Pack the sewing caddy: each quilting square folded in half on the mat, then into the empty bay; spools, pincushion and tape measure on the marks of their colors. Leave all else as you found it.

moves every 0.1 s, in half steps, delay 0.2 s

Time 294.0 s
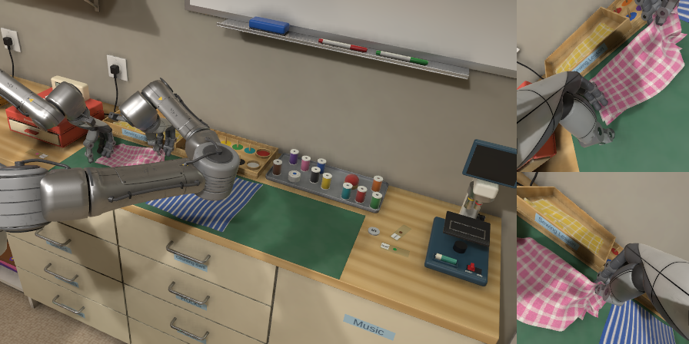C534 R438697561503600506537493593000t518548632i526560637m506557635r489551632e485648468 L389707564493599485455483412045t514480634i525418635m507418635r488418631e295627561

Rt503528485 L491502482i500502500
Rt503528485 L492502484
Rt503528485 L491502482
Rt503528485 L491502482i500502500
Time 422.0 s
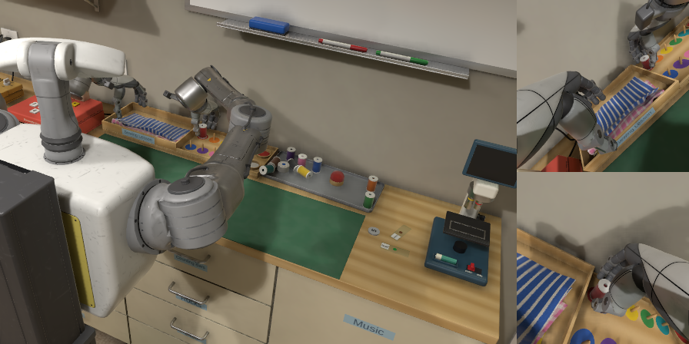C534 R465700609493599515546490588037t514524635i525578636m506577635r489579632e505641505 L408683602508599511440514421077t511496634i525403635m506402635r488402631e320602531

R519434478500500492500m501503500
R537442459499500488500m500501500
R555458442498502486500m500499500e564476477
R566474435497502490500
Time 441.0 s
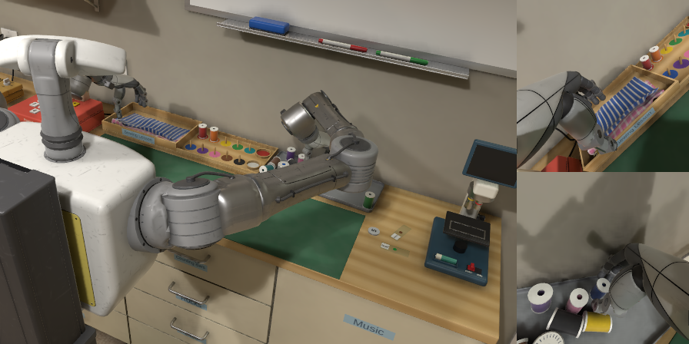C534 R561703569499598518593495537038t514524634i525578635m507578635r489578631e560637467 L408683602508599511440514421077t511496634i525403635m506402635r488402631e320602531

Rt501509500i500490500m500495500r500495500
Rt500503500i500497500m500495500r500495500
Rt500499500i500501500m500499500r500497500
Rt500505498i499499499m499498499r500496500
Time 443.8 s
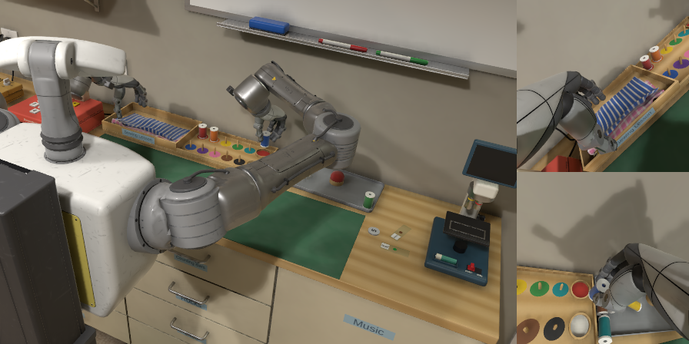C534 R513686577492598516572495569020t516533634i525569635m506569636r489563631e550630479 L408683602508599511440514421077t511496634i525403635m506402635r488402631e320602531

R407498516502472499500t499513496
R407500516502472501500t499513496
R407502516501474502500t499513496
R407502516500476500500t499513496
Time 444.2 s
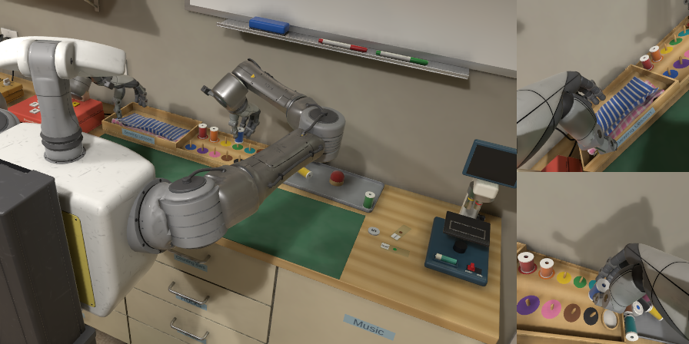C534 R490686581489598514554495584020t516533634i525569635m506569636r489563631e542631486 L408683602508599511440514421077t511496634i525403635m506402635r488402631e320602531

R408502520500478500500t499513496
R409504522501482502500t499513496
R415508522502488501500t499513496e441518536
R424516524502494501500t499513496e438526533
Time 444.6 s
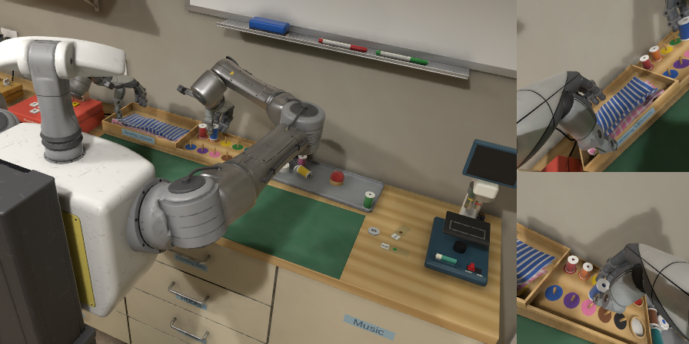C534 R472687585487598511542495590020t516533634i525569635m506569636r489563631e531632494 L408683602508599511440514421077t511496634i525403635m506402635r488402631e320602531

R439520520t499513496
R458522515t499513497
R477518508t499513497
Rt499513496m500494497
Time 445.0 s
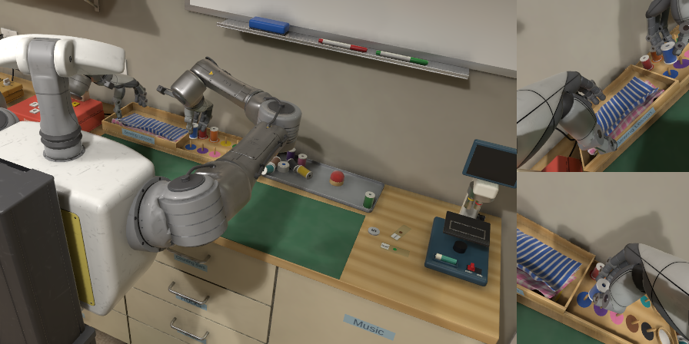C534 R459691590486598511540495592020t516533634i525569635m506569636r489563631e519636500 L408683602508599511440514421077t511496634i525403635m506402635r488402631e320602531

R499500498t499513496
Rt499513496
Rt498513496
R501500498t498513496
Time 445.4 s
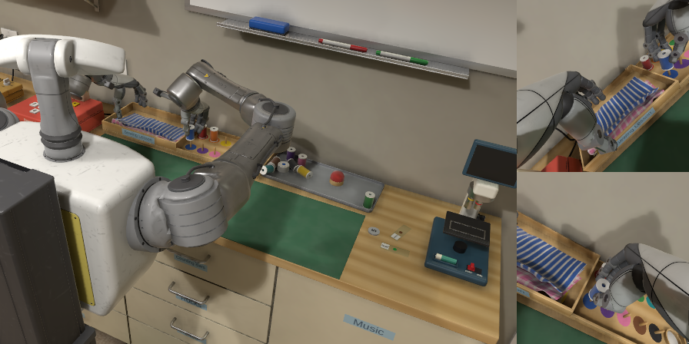C534 R457693591486598512540495591020t516533634i525569635m506569635r489563631e518636501 L408683602508599511440514421077t511496634i525403635m506402635r488402631e320602531

R503504497t498513496
R503506497t498513496i499492498
R503508497t498513496
R501508496t498513496
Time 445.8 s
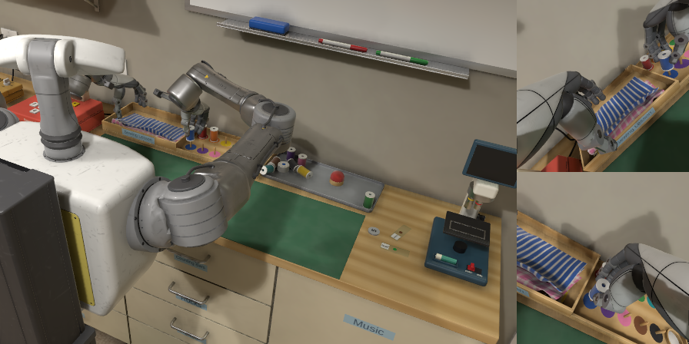C534 R458694591486598512540495591020t516533634i525569635m506569635r489563631e518637501 L408683602508599511440514421077t511496634i525403635m506402635r488402631e320602531

R501508496t498513496
R501510498t498513496m500495498
R501510498t498513496
R501510498t498513496
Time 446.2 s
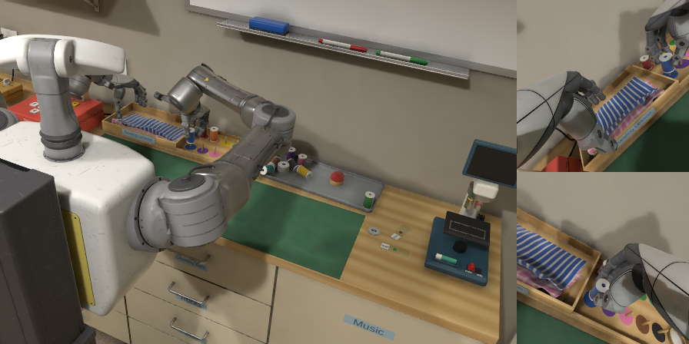C534 R458696591486598512540495591020t516533634i525568635m506569635r489563631e518638500 L408683602508599511440514421077t511496634i525403635m506402635r488402631e320602531

R501508496t498513496
R501508496t498513496
R501508498t498513497
R499510498t498513497
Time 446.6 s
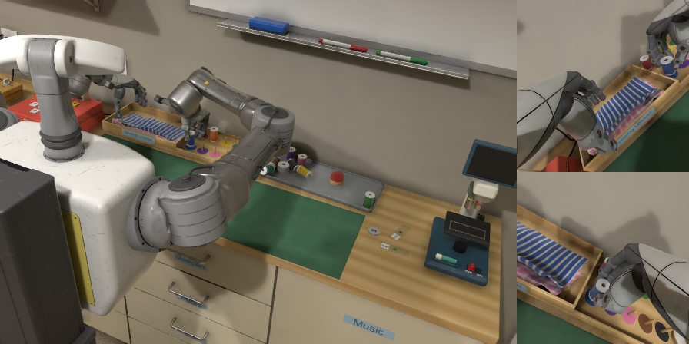C534 R458699591486598512540495591020t516533634i525568635m506569635r489563631e518639500 L408683602508599511440514421077t511496634i525403635m506402635r488402631e320602531

R499510498t498513497
R501506498t498514496
Rt498514496
Rt498514496
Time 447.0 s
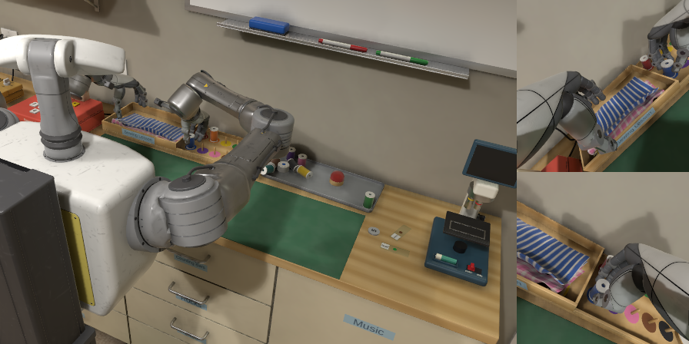C534 R458701591486598512540495591020t516532634i525568635m506569635r489563631e518641500 L408683602508599511440514421077t511496634i525403635m506402635r488402631e320602531

Rt498513496
Rt498513496
Rt499507498i499496499m500497499
Rt500500501i500500501m500499500
Rt500499500i500501500m500501500r500501500
Rm500501500
Rt500500499i500501499m500501499r500502500
Rt500499500i500501500m500502500r500502500
Rt499495500i500505500m500506500r500506500
Rt499492500i500508500m500508500r500510500
Rt499494500i500506500m500506500r500510500
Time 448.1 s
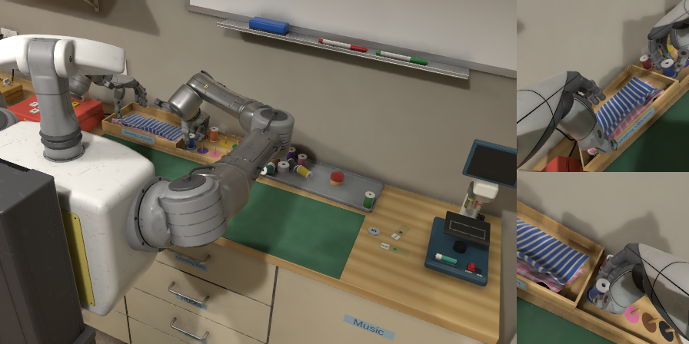C534 R458701591486598512540495591026t515529634i526571635m506572635r489566631e518641500 L408683602508599511440514421077t511496634i525403635m506402635r488402631e320602531

Rr500508500
Ri499501500
hold
Rr500501500
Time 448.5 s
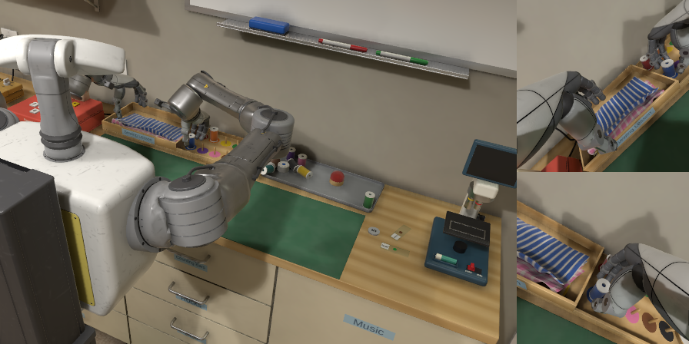C534 R458701591486598512540495591038t514524634i526577635m506578635r489577631e518641500 L408683602508599511440514421077t511496634i525403635m506402635r488402631e320602531

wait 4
R503498497
hold
hold
hold
R499482496
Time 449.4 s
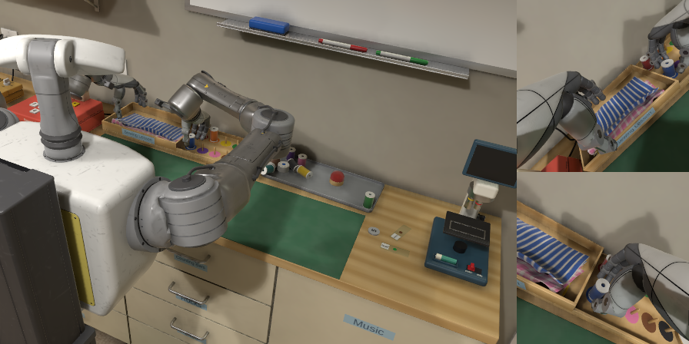C534 R458701591486598512540495591038t514523634i525578635m506578635r489578631e518641500 L408683602508599511440514421077t511496634i525403635m506402635r488402631e320602531

R501462496
R510444491
R522436482
R548444469
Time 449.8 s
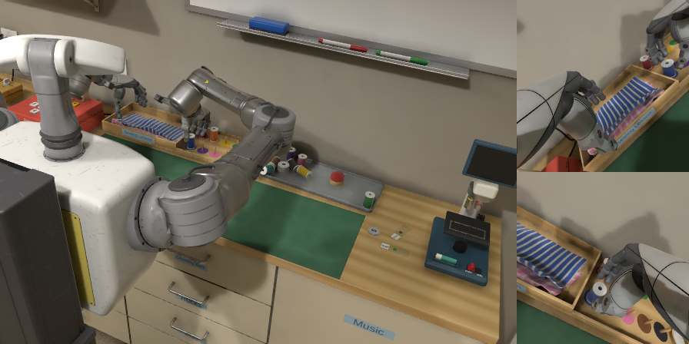C534 R459692590486598512540494591038t514523634i525578635m506578635r489578631e519637500 L408683602508599511440514421077t511496634i525403635m506402635r488402631e320602531

R569460462498502501500
R586476463496510501500
R592486472496518501500e553498466
R590490481495524503500
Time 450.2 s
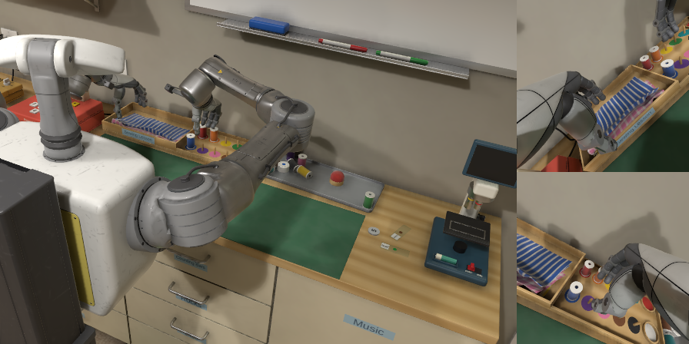C534 R472685584486598512543495590038t514523634i525578635m506578635r489578631e532631494 L408683602508599511440514421077t511496634i525403635m506402635r488402631e320602531

R585492486495528503500
R580494490495528503500
R577496493495528503500
R575496493494530502500
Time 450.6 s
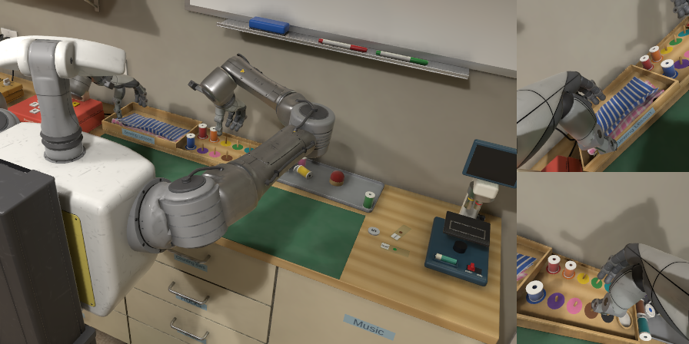C534 R490684581486598512559499580038t514523634i525578635m506578635r489578631e540630488 L408683602508599511440514421077t511496634i525403635m506402635r488402631e320602531

R572496492494530502500
R574498489497528503500
R573498487497528503500
R567500487497528503500
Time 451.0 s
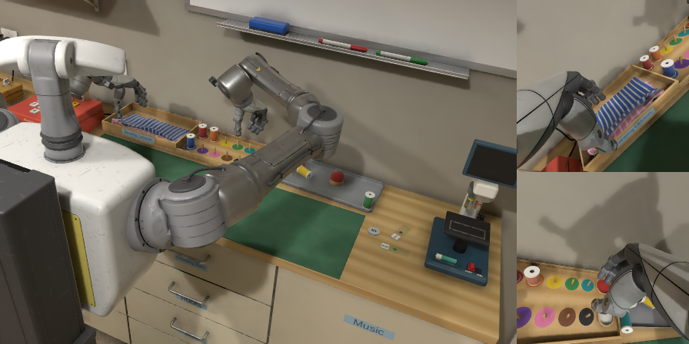C534 R506683580486598511575503566038t514523634i525578635m506578635r489578631e544629485 L408683602508599511440514421077t511496634i525403635m506402635r488402631e320602531

R559500487497528503500
R555500488497528505500
R555500488497530505500
R555502488499530502500
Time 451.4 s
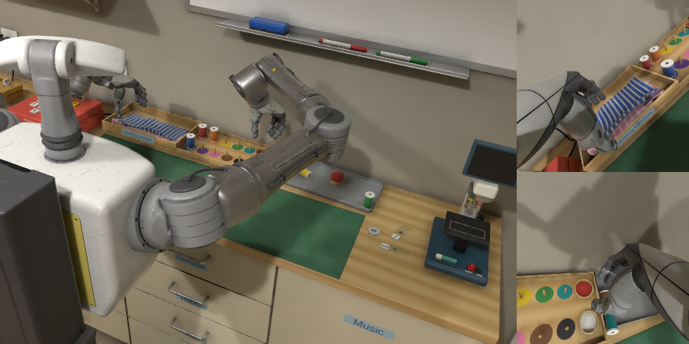C534 R521684577485598512589508546038t514523634i525578635m506578635r489578631e547628482 L408683602508599511440514421077t511496634i525403635m506402635r488402631e320602531

R557504487499528502500
R565506487499528504500
R575508485499526504500e512518491
R581518485499518502500e515520486
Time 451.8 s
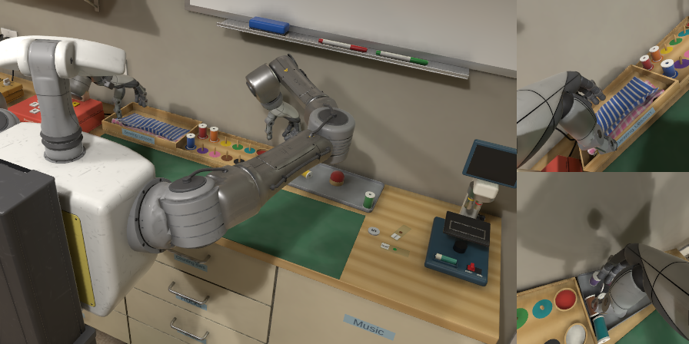C534 R532685575485598514595511528038t514523634i525578635m506578635r489578631e549629480 L408683602508599511440514421077t511496634i525403635m506402635r488402631e320602531

R579532486
R559550489500502500500
R535562491
R513558495
